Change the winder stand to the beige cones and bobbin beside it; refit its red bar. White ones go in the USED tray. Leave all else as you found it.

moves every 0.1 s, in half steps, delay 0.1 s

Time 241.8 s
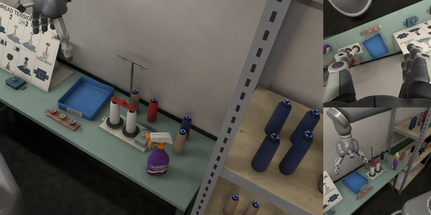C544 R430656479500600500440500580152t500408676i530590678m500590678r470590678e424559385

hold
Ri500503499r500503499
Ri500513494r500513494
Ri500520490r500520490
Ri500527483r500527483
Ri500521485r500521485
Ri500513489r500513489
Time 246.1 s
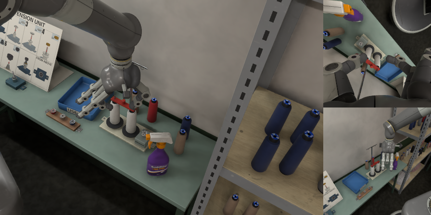C544 R488685434501600500402501479045t500464662i530624657m500532661r470624657e438558367

R552580518502474499500t500503497m500494499
R554582522501472497500t500502500m500495500
R552580523501470497500t500502501m500498500
R548574523502470499500t500505502
R540558520502476499500t500506500i500499500m500498499r500499500
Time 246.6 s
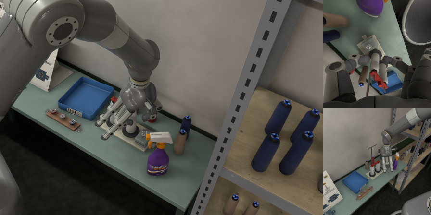C544 R502707439501600500411501453031t500470657i530625657m500524660r470625657e459571375

R530542514501482497500t500503500i500500499m500499500r500500499
R516524510501490497500t500502499i500499500m500495498r500499500
R506508503502496499500t500500501i500505496m500501500r500505496
R503500501t500499500i500505496r500505496
hold
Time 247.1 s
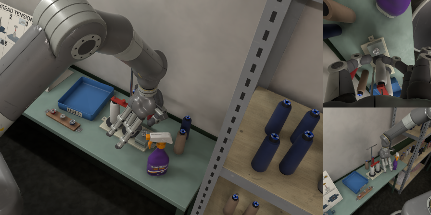C544 R507715442501600501418501443025t500474658i530621661m500522659r470621661e467579379

R500500500i500503497m500501501r500503497
hold
hold
R500502500t500501500
R500516500
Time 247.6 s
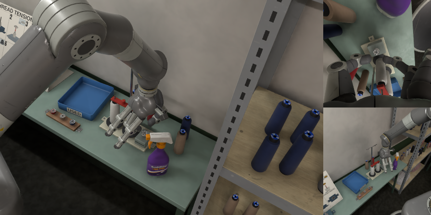C544 R507715442501600501418502443028t500473658i530625657m500524660r470625657e467579379

R500530500
R500536500
R500534500
R500530500
R500522500
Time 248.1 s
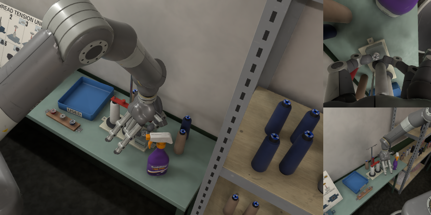C544 R507723442501600501418501443027t500474658i530625657m500524660r470625657e470583381

R500512500
hold
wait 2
Rt500505500m500495500
hold
Rm500495500
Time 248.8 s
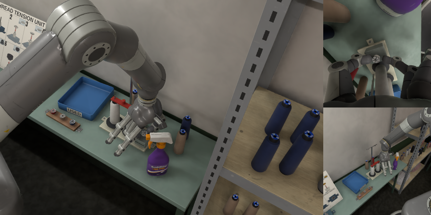C544 R507725442501600501418502443023t500476658i530625657m500522660r470625657e472585382

Rt500498500m500495500
Rm500495500
Rm500495500
Rt500503499i500499501m500496498r500499501
R500500500t500510496i500494505m500487492r500494505
Rt500515492i500493506m500479486r500493506
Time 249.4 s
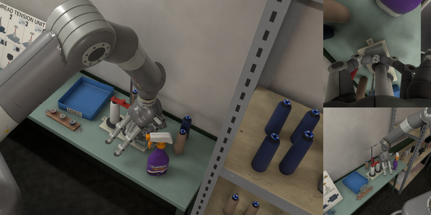C544 R507725442501600501418502443017t500475658i530625657m500516660r470625657e471585382

Rt500516492i500492506m500477485r500492506
Rt500516492i500492506m500476485r500492506
Ri500492506r500492506
Ri500492505r500492505
Ri500492505r500492505
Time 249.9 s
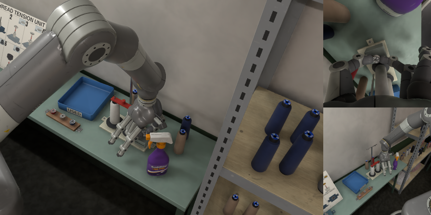C544 R507725442501600501418502443013t500479657i530613666m500515659r470613666e472585382

Ri500492505r500492505
R500494500i500492505r500492505
R500486500i500492505r500492505
R500478500i500493503r500493503
R500474500
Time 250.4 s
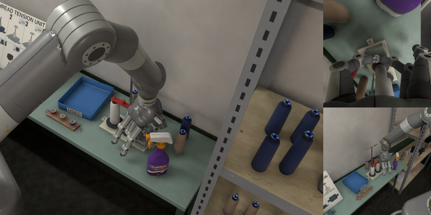C544 R507725442501600501418502443013t500479657i530601674m500515659r470601674e471584381

R500470500
R498466501i500498501r500498501
R495462498
R487460493498504501500
R473468487499510503500
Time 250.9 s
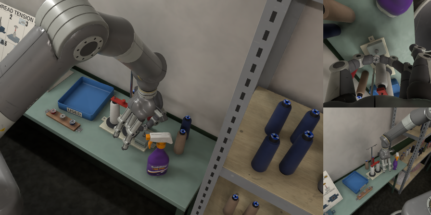C544 R507716442501600501418502443013t500479657i530595676m500515659r470595676e468580379

R451488483500518504500
R431502475500526504500
R414508468501530506500
R407508467500534509500
R407510469500536509500
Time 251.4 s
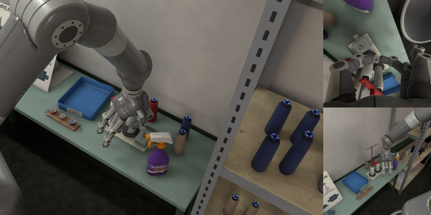C544 R494712437499600501409499458013t500479657i530595676m500515659r470595676e460572375

R413510480500534509500
R419510492500534509500
R426508509500534509500
R434508525500534509500
R443508543500534509500
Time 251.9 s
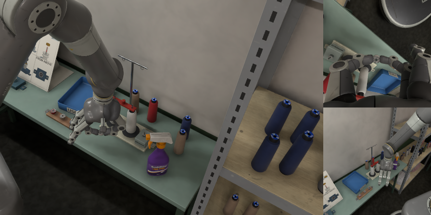C544 R468715432492600504401492493013t500479657i530595676m500515659r470595676e451566376

R451508557500534509500
R459508573502534508500
R466508587502534508500
R471506596502534508500e494524557
R472506598502534508500
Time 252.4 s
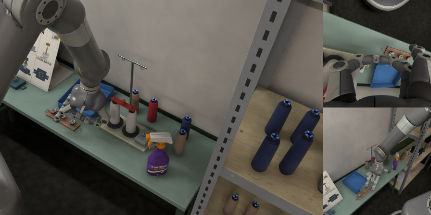C544 R455717450486599508405485526013t500479657i530595676m500515659r470595676e450570387

R472506598501534506500
R472506598501534506500
R473506595504532507500
R476506589503530505500
R480504574503524505500
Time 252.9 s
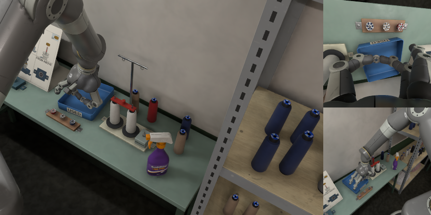C544 R447719477483598513420479555013t500479657i530595676m500515659r470595676e446578403

R485502553502518504500
R493502531501512502500
R496500513
hold
hold
